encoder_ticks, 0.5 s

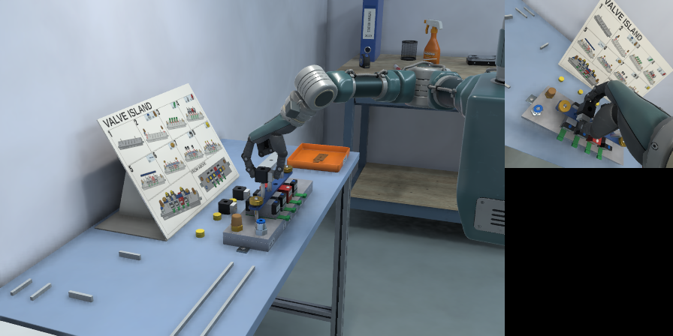R joints 78 59 -76 119 56 -74 56, 535 -163 136, 1 1 -100, 100 10 1, 37, tips 15 21 124, 24 73 125, 6 73 125, -10 42 56, -22 42 51. Torso joints 632. Base. Camera 52 859 556, 42 -84 -34, -89 -45 -1
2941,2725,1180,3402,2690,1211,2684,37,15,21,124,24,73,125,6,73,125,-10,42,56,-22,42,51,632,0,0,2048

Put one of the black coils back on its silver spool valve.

2930,2724,1173,3400,2672,1217,2686,22,16,32,122,23,66,124,6,67,124,-10,42,56,-21,41,51,632,0,0,2048
